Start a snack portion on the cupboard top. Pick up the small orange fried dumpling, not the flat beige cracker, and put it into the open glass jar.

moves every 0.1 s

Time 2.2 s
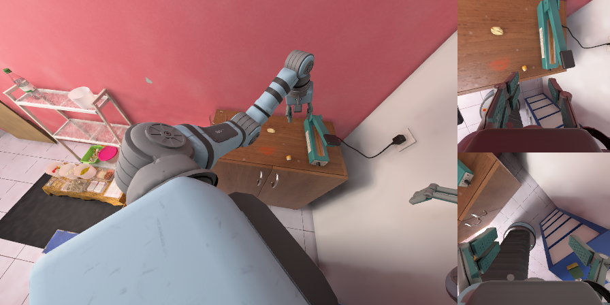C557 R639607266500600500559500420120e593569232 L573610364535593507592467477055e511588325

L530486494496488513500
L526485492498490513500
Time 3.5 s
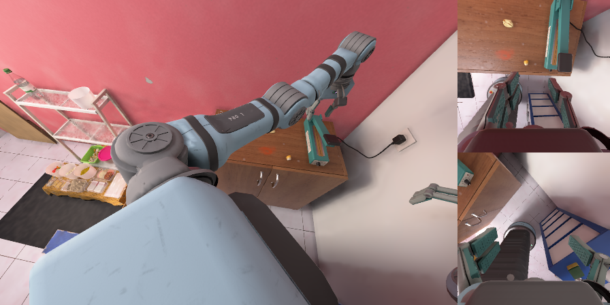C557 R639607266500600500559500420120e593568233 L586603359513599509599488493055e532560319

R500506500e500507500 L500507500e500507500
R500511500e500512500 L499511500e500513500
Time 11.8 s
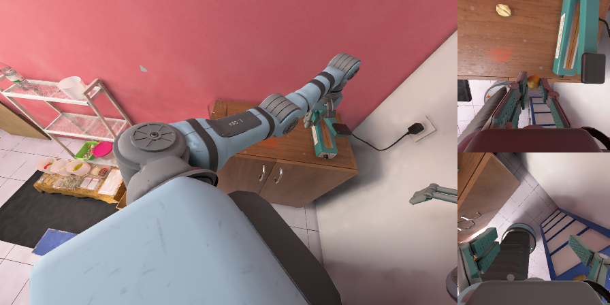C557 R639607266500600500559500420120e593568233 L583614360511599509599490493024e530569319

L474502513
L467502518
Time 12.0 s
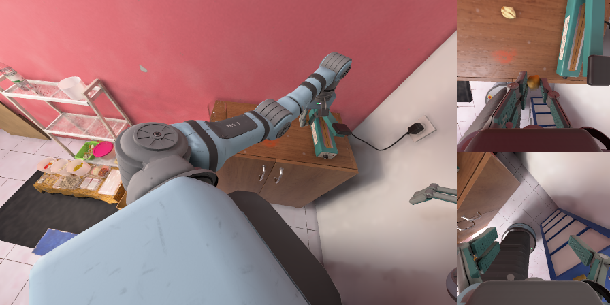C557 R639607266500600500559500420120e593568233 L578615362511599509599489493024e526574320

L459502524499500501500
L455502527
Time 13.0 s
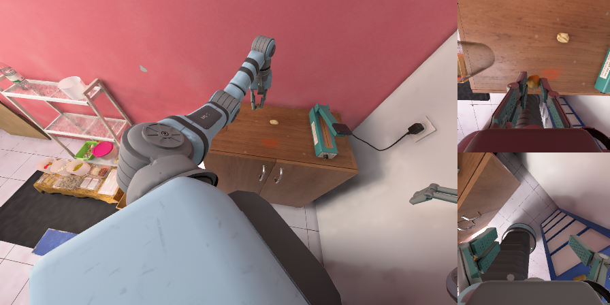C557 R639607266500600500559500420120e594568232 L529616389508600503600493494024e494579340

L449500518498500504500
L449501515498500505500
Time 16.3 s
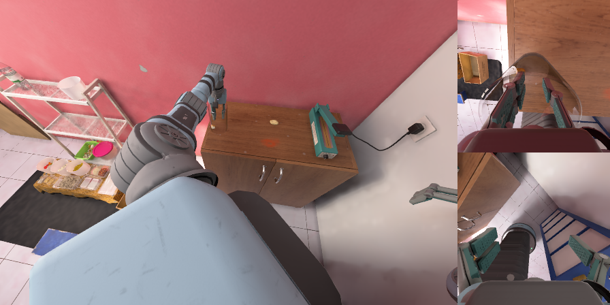C557 R639607266500600500559500420120e594568232 L485642399500600501600500494033e469582341

L500462499
L499461499499500500540
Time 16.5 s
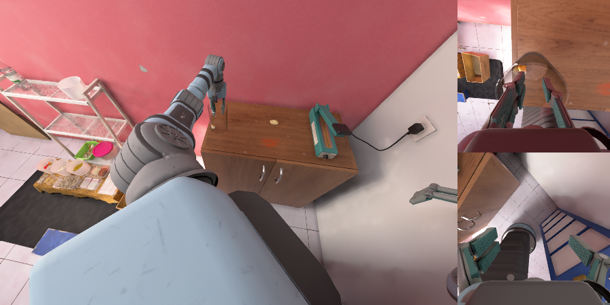C557 R639607266500600500559500420120e594568232 L486634399500600501600500494033e467580342

L499460498499500500540
L500460496499500499540
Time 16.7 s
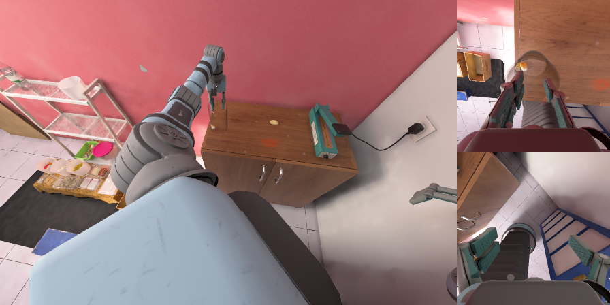C557 R639607266500600500559500420120e594568232 L485625399500600501600500494045e466578343

L498463487500500499540
L497469477499500500540
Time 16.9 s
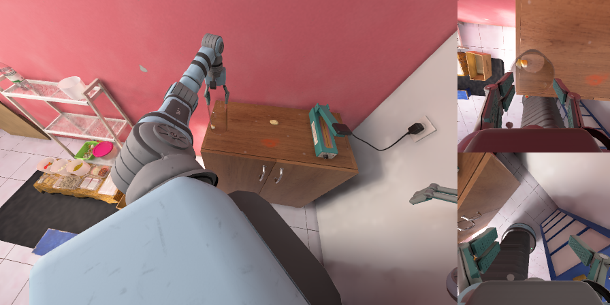C557 R639607266500600500559500420120e593568232 L485617397500600502600500494083e462576343

L496476471499500500537
L495481470
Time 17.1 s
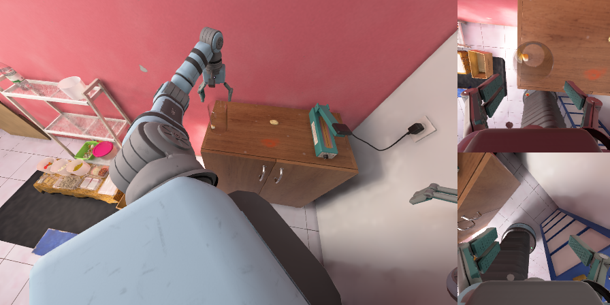C557 R639607266500600500559500420120e594568232 L485612391500600502600501494115e455575342

L496487472
L497491477
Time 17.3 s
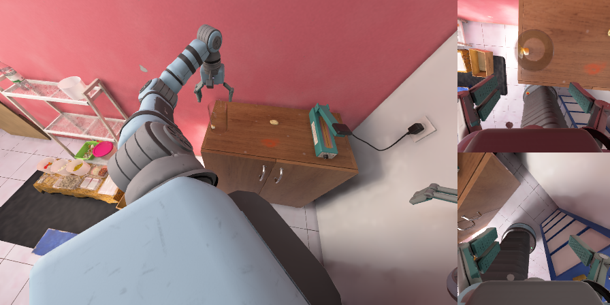C557 R639607266500600500559500420120e594568233 L484609385499600503600501494120e447571341

L498495487
hold
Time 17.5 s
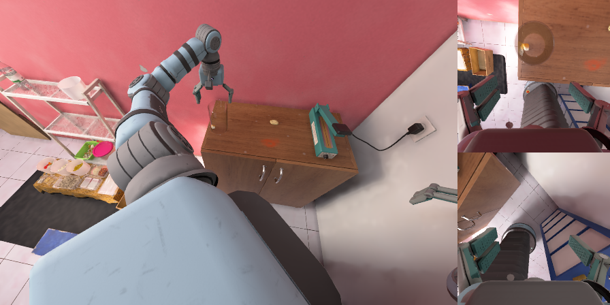C557 R639607266500600500559500420120e594568233 L484608382500600502600501494120e444568340

hold
hold
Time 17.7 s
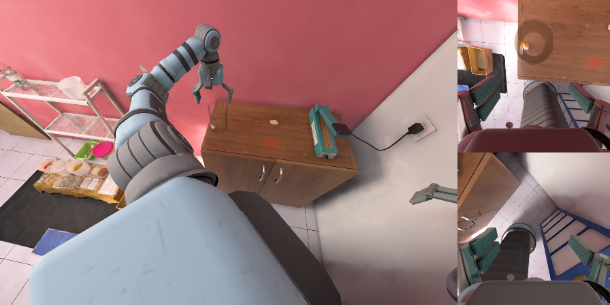C557 R639607266500600500559500420120e594568232 L484608382500600501600500494120e443568340

hold
hold
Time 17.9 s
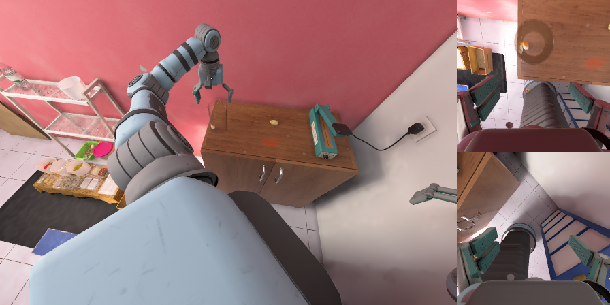C557 R639607266500600500559500420120e594568232 L484608382500600501600500494120e443568340

hold
hold
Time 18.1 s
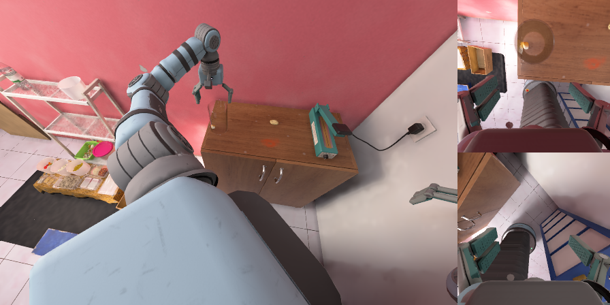C557 R639607266500600500559500420120e594568232 L484608382500600501600500494120e444568340

hold
hold
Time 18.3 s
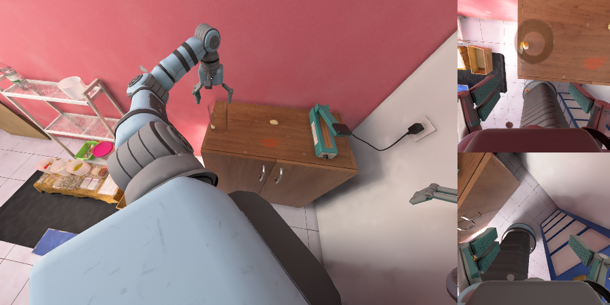C557 R639607266500600500559500420120e594568232 L484608382500600501600500494120e444568340

hold
hold
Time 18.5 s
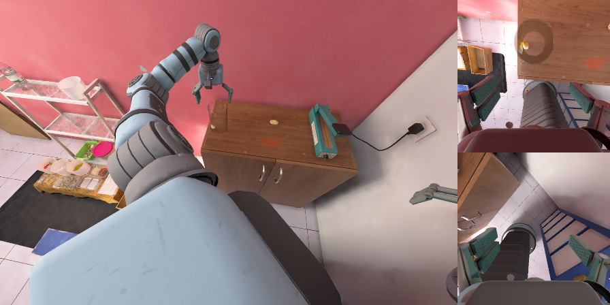C557 R639607266500600500559500420120e594568232 L484608382500600501600500494120e444568340

done
